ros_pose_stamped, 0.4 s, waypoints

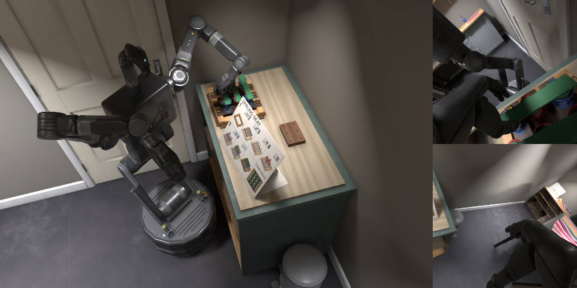R 397 -174 463, 0 0 -100, 100 0 0, 96, tips 15 -12 123, 21 106 124, 4 106 125, -13 107 122, -28 104 102. L 81 469 181, -2 2 -100, 58 81 0, 44, tips 15 -17 124, 23 -76 126, 7 -76 126, -10 -40 66, -21 -39 59. Base. Camera 1108 -592 1607, -45 42 -79, 75 66 -8
right_pose: {position: {x: 0.3975, y: -0.1739, z: 0.4635}, orientation: {x: -0.707, y: -0.707, z: 0.000, w: 0.001}}
right_gripper: {position: 0.0960}
right_thumb: {thumb_x: 0.0150, thumb_y: -0.0120, thumb_z: 0.1231}
right_index: {index_x: 0.0211, index_y: 0.1056, index_z: 0.1242}
right_middle: {middle_x: 0.0039, middle_y: 0.1063, middle_z: 0.1253}
right_ring: {ring_x: -0.0125, ring_y: 0.1067, ring_z: 0.1216}
right_little: {little_x: -0.0282, little_y: 0.1044, little_z: 0.1022}
left_pose: {position: {x: 0.0810, y: 0.4695, z: 0.1809}, orientation: {x: -0.307, y: -0.952, z: -0.006, w: 0.013}}
left_gripper: {position: 0.0440}
left_thumb: {thumb_x: 0.0151, thumb_y: -0.0171, thumb_z: 0.1243}
left_index: {index_x: 0.0235, index_y: -0.0761, index_z: 0.1256}
left_middle: {middle_x: 0.0068, middle_y: -0.0761, middle_z: 0.1256}
left_ring: {ring_x: -0.0099, ring_y: -0.0399, ring_z: 0.0658}
left_little: {little_x: -0.0212, little_y: -0.0394, little_z: 0.0590}
base: {forward: 0.0000, left: 0.0000, turn_left: 0.000}

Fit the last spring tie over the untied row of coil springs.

right_pose: {position: {x: 0.3972, y: -0.1746, z: 0.4635}, orientation: {x: -0.707, y: -0.707, z: 0.000, w: 0.001}}
left_pose: {position: {x: 0.0699, y: 0.4023, z: 0.2182}, orientation: {x: -0.303, y: -0.953, z: -0.001, w: 0.004}}
left_gripper: {position: 0.0444}
left_thumb: {thumb_x: 0.0154, thumb_y: -0.0165, thumb_z: 0.1243}
left_middle: {middle_x: 0.0068, middle_y: -0.0762, middle_z: 0.1256}
left_ring: {ring_x: -0.0100, ring_y: -0.0399, ring_z: 0.0658}
left_little: {little_x: -0.0213, little_y: -0.0386, little_z: 0.0597}
base: {forward: -0.0001, left: 0.0001, turn_left: 0.000}
